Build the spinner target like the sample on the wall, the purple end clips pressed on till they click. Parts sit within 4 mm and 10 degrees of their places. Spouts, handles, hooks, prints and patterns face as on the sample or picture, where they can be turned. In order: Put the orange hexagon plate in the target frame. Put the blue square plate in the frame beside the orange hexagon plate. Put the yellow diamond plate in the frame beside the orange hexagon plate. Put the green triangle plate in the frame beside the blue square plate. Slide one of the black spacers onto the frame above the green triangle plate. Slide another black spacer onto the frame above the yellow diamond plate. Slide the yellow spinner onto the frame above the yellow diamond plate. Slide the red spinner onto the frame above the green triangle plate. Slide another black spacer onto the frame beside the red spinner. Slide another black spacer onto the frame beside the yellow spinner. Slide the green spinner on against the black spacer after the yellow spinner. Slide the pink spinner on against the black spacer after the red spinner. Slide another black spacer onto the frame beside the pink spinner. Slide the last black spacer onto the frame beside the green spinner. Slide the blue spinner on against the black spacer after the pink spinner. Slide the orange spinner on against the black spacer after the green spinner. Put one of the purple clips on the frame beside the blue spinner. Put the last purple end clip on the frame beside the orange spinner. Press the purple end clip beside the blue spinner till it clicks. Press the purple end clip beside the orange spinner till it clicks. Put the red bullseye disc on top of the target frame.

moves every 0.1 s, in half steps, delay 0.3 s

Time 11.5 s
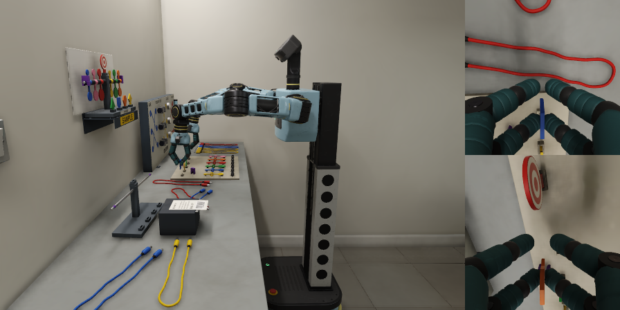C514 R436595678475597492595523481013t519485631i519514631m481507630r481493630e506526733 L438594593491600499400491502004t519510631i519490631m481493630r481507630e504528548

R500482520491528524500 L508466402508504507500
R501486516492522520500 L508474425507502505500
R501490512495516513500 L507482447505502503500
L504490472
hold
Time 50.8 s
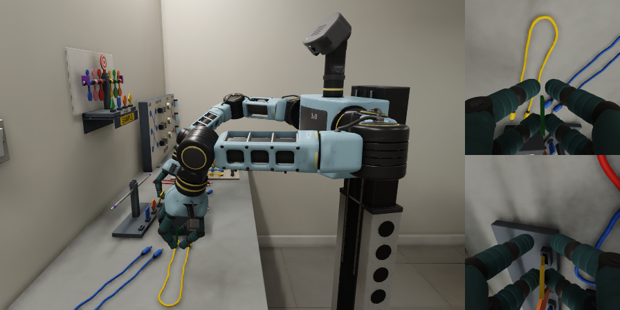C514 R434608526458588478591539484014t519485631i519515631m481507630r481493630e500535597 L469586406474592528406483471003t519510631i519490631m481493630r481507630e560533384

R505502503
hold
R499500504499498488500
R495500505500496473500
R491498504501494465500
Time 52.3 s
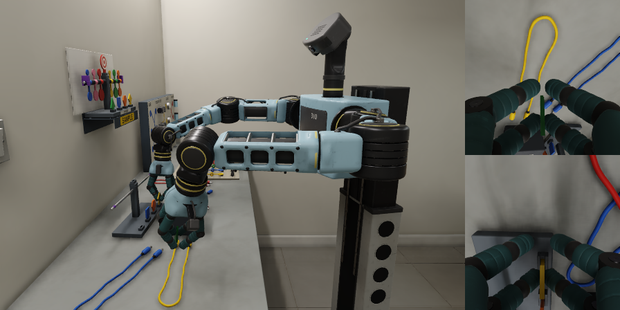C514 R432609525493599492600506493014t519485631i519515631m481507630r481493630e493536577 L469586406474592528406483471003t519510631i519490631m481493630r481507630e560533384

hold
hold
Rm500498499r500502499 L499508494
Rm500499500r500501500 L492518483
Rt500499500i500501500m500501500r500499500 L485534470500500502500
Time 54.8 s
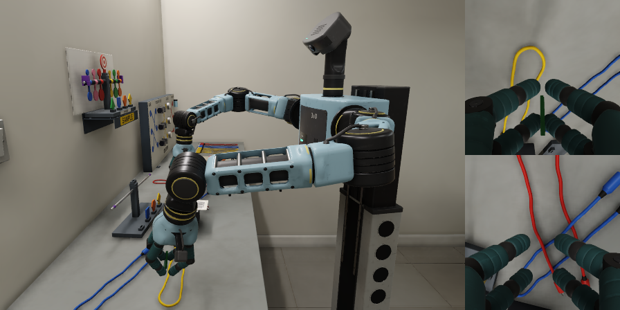C514 R452597545494600497595506532021t519482631i519518631m481518631r481482631e505528603 L465596397473592528406482471003t519510631i519490631m481493630r481507630e556536385

R522496518503480495500
R512496510
R507498505502496498500
hold
hold
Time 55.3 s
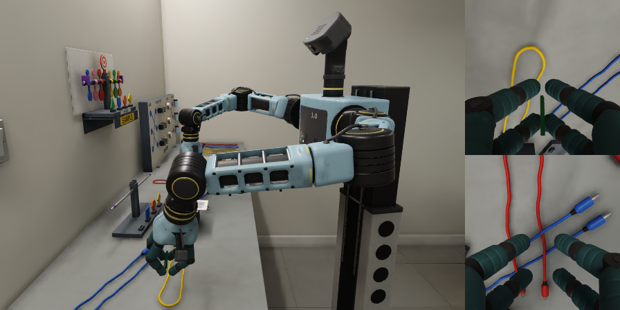C514 R458596550499600499586501550021t519482631i519518631m481518631r481482631e508528607 L465595397473592528406482470003t519510631i519490631m481493630r481507630e556536385

hold
hold
B500498496
B500493484
B501487467
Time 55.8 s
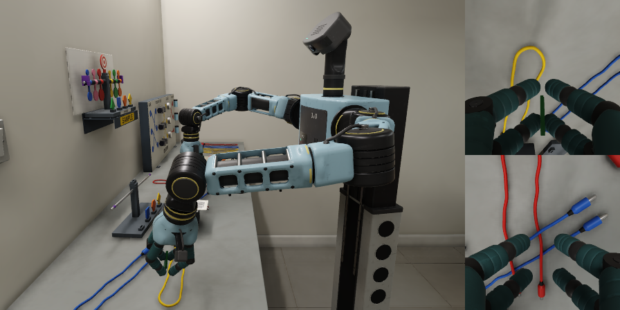C514 R458596550500600500586500550021t519482631i519518631m481518631r481482631e508528607 L465596397473592528406482470003t519510631i519490631m481493630r481507630e556536385

R500500508 B501481451
B500476440
B500473434
B500473434
B500476440
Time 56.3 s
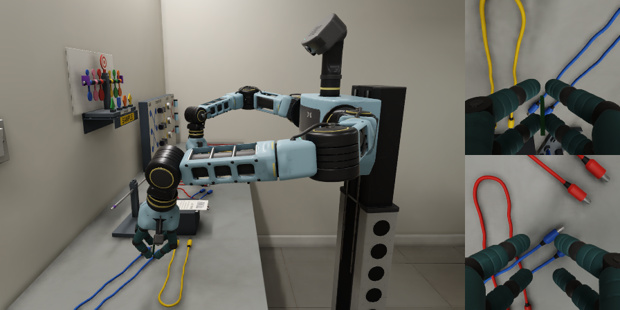C514 R463596575500600500592500538021t519482631i519518631m481518631r481482631e521528625 L449596423478592532403482484003t519510631i519490631m481493630r481507630e538536399

B500480451
B501486465
B501493482
hold
L501502494502500502500
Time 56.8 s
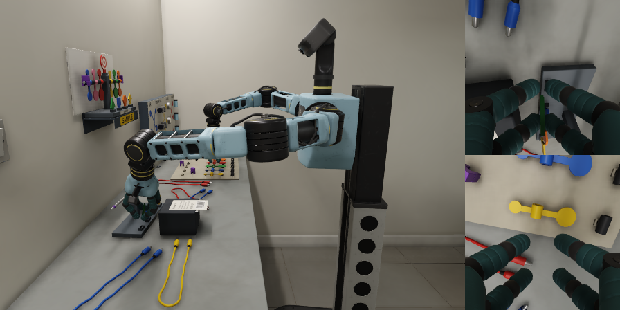C514 R477596612500600500598500519021t519482631i519518631m481518631r481482631e544528648 L433595466484592535402482504003t519510631i519490631m481493630r481507630e515536423

hold
hold
hold
hold
hold
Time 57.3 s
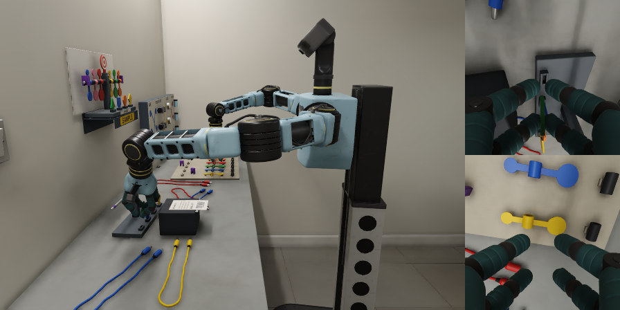C514 R478595612500600500598500518021t519482631i519518631m481518631r481482631e544528649 L432596466484592536402481504003t519510631i519490631m481493630r481507630e514537424

hold
L502508500
L500518502
L499530504
L495538507
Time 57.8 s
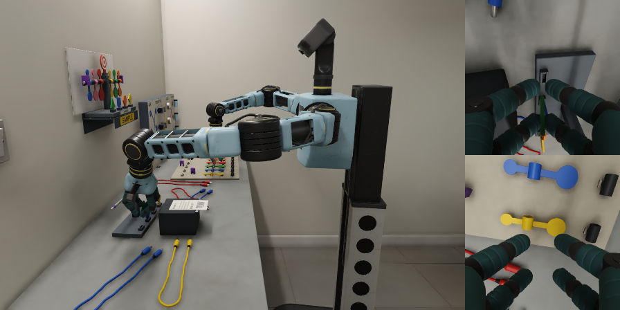C514 R478596612500600500598500518021t519482631i519518631m481518631r481482631e544528649 L432596467484592536402481504003t519510631i519490631m481493630r481507630e514537424

L490538508
L488536509
L489524506
L495516505
L498506502
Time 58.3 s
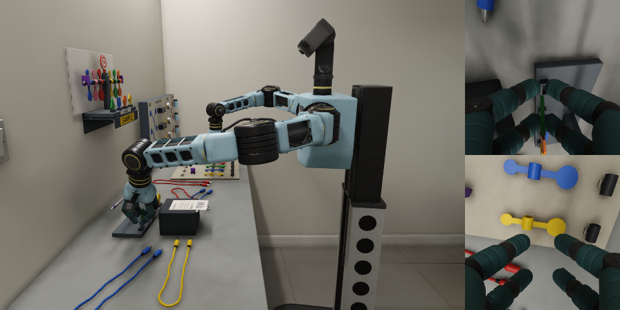C514 R478596612500600500598500518021t519482631i519518631m481518631r481482631e544528649 L430604468484592536402482504003t519510631i519490631m481493630r481507630e511539427

hold
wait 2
L502498502
L503498503
hold
L502500502
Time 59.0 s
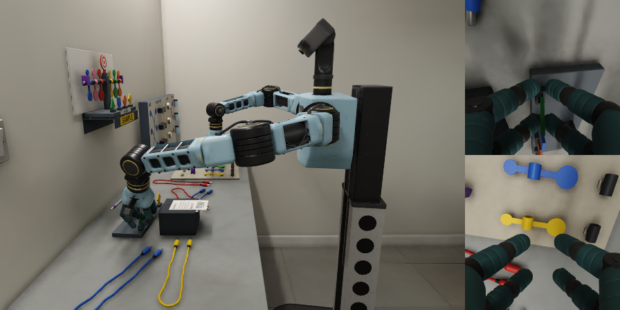C514 R478596612500600500598500518021t519482631i519518631m481518631r481482631e544528649 L429606469484592536402481504003t519510631i519490631m481493630r481507630e510540428

hold
L502502502
hold
hold
L502500500500500498500
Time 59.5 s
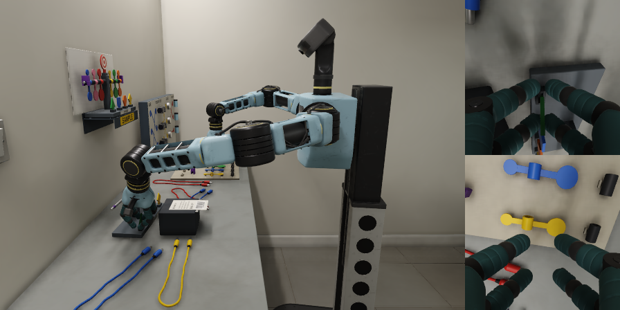C514 R478596612500600500598500518021t519482631i519518631m481518631r481482631e544528649 L429606469484592536402481504003t519510631i519490631m481493630r481507630e510541428

L502500498499500496500
L502500498499500494500
L500502498498500492500
L498504500496502489500
L496504501493502485500
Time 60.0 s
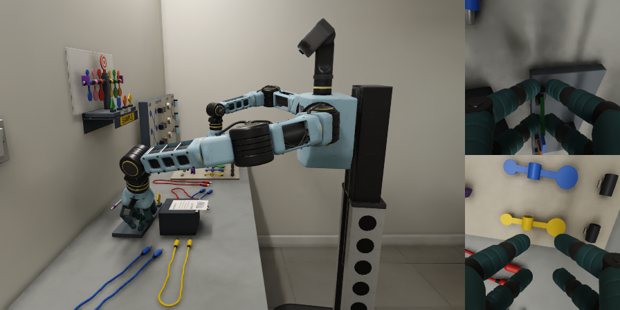C514 R478596612500600500598500518021t519482631i519518631m481518631r481482631e544528649 L429607469486592536402483504003t519510631i519490631m481493630r481507630e509541429

L497504503489502488500
L502500500501500504500
L505500497506498509500
hold
L503500497
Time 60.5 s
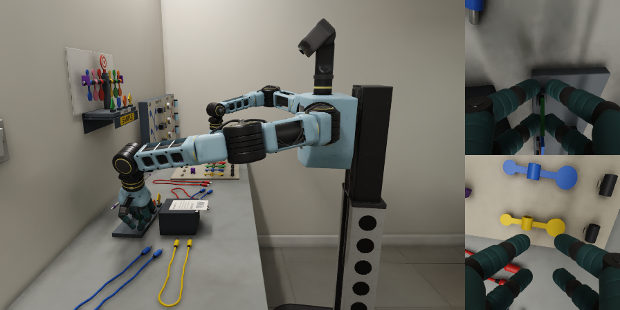C514 R478596613500600500598500518021t519482631i519518631m481518631r481482631e544528649 L428607469493594533401490506003t519510631i519490631m481493630r481507630e505541434

hold
hold
L503498503497500503500
L503496503495500505500
L505494505493500508500
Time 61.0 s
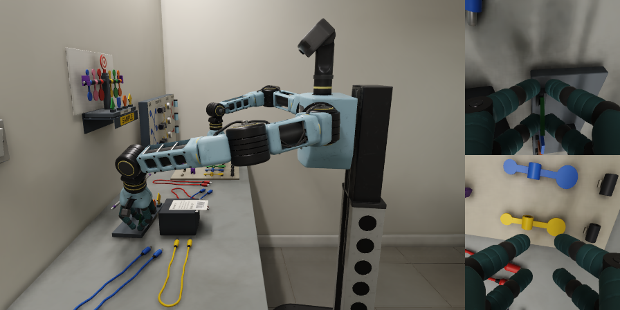C514 R478596612500600500598500518021t519482631i519518631m481518631r481482631e544528649 L428607469489593536401487505003t519510631i519490631m481493630r481507630e508541431

L505494505491498508500
hold
L503496503
hold
hold
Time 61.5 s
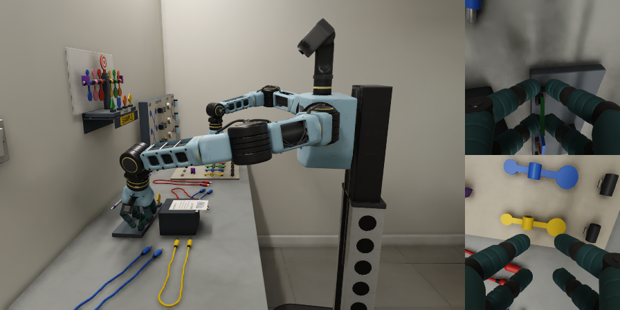C514 R478596612500600500598500518021t519482631i519518631m481518631r481482631e544528649 L429606470485594531402483505003t519510631i519490631m481493630r481507630e509540429

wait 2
L503498497504500501500
L503498495508502500500
L503500497
L504502499
hold
